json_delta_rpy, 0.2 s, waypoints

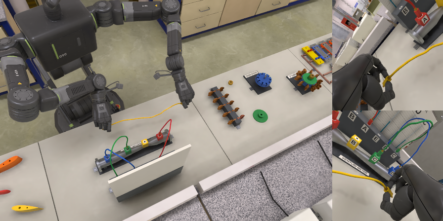R 484 -53 91, 21 -20 -96, 92 -28 26, 3, tips 18 34 106, 18 58 107, 6 45 62, -10 43 55, -22 42 51. L 591 326 89, 19 11 -98, -93 33 -15, 3, tips 18 -34 106, 19 -58 107, 6 -45 62, -10 -43 56, -22 -42 51. Base. Camera 1006 -205 1120, -36 36 -86, 62 78 7

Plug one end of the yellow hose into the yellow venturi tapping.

{"right": {"position": {"x": 17.1, "y": 5.6, "z": 20.0}, "rotation": {"roll": 15.4, "pitch": -7.0, "yaw": -8.3}, "grip": 0.00, "thumb": {"thumb_x": 0.2, "thumb_y": 7.4, "thumb_z": -4.0}, "index": {"index_x": 1.0, "index_y": -6.2, "index_z": -3.3}, "middle": {"middle_x": 0.0, "middle_y": -0.9, "middle_z": 0.7}, "ring": {"ring_x": -0.1, "ring_y": 0.3, "ring_z": -0.2}, "little": {"little_x": 0.7, "little_y": -0.8, "little_z": 0.6}}, "left": {"position": {"x": 1.9, "y": -4.0, "z": 18.0}, "rotation": {"roll": -14.6, "pitch": 3.8, "yaw": 4.6}, "grip": 0.00, "thumb": {"thumb_x": 1.1, "thumb_y": -6.6, "thumb_z": -3.9}, "index": {"index_x": 0.9, "index_y": 5.3, "index_z": -2.4}, "middle": {"middle_x": 0.0, "middle_y": 1.3, "middle_z": 1.4}, "ring": {"ring_x": -0.1, "ring_y": -0.3, "ring_z": -0.2}, "little": {"little_x": 0.7, "little_y": 0.9, "little_z": 0.6}}, "base": {"forward": 0.1, "left": -0.2, "turn_left": 0.0}}
